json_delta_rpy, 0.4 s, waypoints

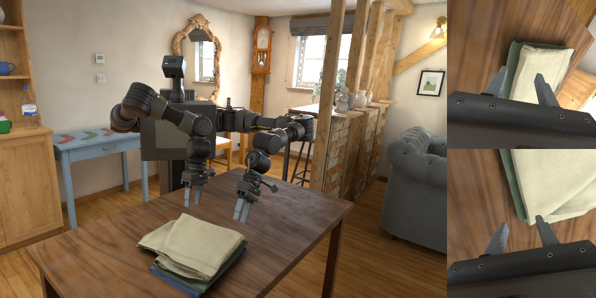R 465 41 101, 19 -12 -98, 72 -66 22, 51. L 601 196 100, 41 -37 -83, 61 -56 55, 51. Base. Camera 1491 -34 612, -94 17 -28, 17 98 3

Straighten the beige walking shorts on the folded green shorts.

{"right": {"position": {"x": -5.5, "y": 4.8, "z": 19.6}, "rotation": {"roll": 0.9, "pitch": 1.0, "yaw": 0.0}, "grip": 0.60}, "left": {"position": {"x": -5.9, "y": 5.0, "z": 19.3}, "rotation": {"roll": 0.7, "pitch": 1.3, "yaw": 0.1}, "grip": 0.60}, "base": {"forward": -0.3, "left": 0.0, "turn_left": 0.0}}
